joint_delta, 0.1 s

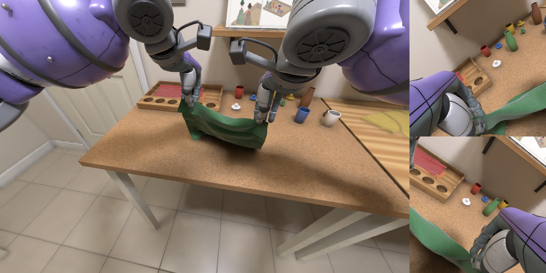R joints 138 37 -81 119 -111 99 -94, 519 -81 156, 0 0 -100, 99 -14 0, 0, tips 15 45 121, 21 56 125, 4 57 123, -12 54 121. L joints 129 41 -69 113 68 -93 60, 548 93 170, 0 0 -100, -99 14 0, 0, tips 15 -42 122, 20 -57 125, 4 -57 124, -12 -53 122. Torso joints 250. Base. Head 8 42. Camera 214 12 359, 74 10 -67, 14 -99 0

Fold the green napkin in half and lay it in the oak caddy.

R525495522476531511469500t501506498i499495498m500501501r500500500 L532486519483526463506500t501492497i500506498m500502499r500500500 B500500500
